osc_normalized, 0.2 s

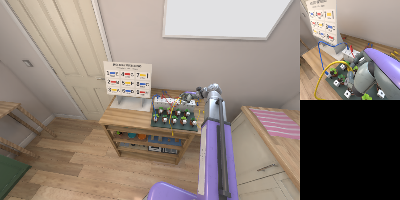R 625 157 1155, -46 52 -72, 84 53 -16, 0, tips 16 38 103, 19 59 104, 7 32 70, -8 29 63, -17 31 56. Base. Head 18 43. Camera 35 197 1686, 70 23 -68, 31 -95 0

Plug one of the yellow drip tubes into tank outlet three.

[0.218, 0.117, -0.085, 0.019, 0.011, 0.018, 1.00, 0.000, 0.000, 0.000, 0.000, 0.000, 0.000, 0.000, 0.000, 0.000, 0.000, 0.000, 0.000, 0.000, 0.000, 0.000, 0.000, 0.000, 0.000, 0.000, 0.000]
